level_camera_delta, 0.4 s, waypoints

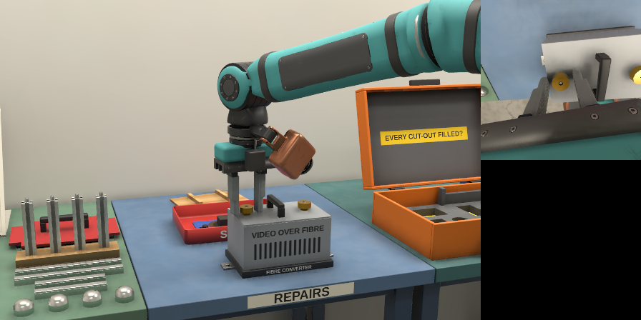R 11 337 1070, 0 100 0, 90 0 43, 38. Camera 454, 0 23 97, 100 0 0

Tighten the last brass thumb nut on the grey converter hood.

R500500500500486500500
